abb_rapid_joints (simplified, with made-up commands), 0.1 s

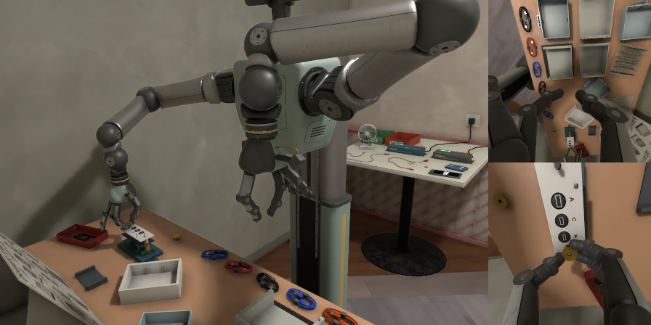R joints 78 59 -96 101 -76 -9 126, 481 -347 92, -1 0 -100, 100 9 -1, 14, tips 0 -16 143, 23 8 143, 0 16 146, -23 79 144. L joints 144 60 -130 127 -82 24 -30, 414 323 345, 1 1 -100, 100 0 1, 18, tips 0 18 145, 23 -103 129, 0 -17 147, -23 -103 129. Torso joints 810. Base. Camera 814 805 645, -57 -76 -30, -79 61 -5
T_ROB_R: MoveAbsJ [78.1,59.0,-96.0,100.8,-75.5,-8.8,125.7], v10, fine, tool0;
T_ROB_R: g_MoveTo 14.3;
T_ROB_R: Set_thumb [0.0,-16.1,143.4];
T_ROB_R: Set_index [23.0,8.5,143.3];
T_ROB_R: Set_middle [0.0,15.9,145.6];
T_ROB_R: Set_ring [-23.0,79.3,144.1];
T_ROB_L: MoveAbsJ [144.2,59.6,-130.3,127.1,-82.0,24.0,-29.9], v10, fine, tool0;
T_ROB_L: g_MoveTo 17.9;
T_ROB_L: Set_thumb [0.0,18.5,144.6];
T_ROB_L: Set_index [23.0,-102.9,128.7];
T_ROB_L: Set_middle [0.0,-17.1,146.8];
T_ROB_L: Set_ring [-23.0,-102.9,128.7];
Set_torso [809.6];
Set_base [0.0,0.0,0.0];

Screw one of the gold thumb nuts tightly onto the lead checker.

T_ROB_R: MoveAbsJ [78.0,58.8,-96.0,100.8,-75.6,-9.0,126.4], v10, fine, tool0;
T_ROB_R: g_MoveTo 10.2;
T_ROB_R: Set_thumb [0.0,-17.2,143.5];
T_ROB_R: Set_index [23.0,9.5,143.4];
T_ROB_R: Set_middle [0.0,15.9,146.6];
T_ROB_R: Set_ring [-23.0,79.9,144.5];
T_ROB_L: g_MoveTo 18.3;
T_ROB_L: Set_thumb [0.0,18.5,144.5];
T_ROB_L: Set_index [23.0,-102.5,128.3];
T_ROB_L: Set_middle [0.0,-17.8,146.4];
T_ROB_L: Set_ring [-23.0,-102.5,128.3];
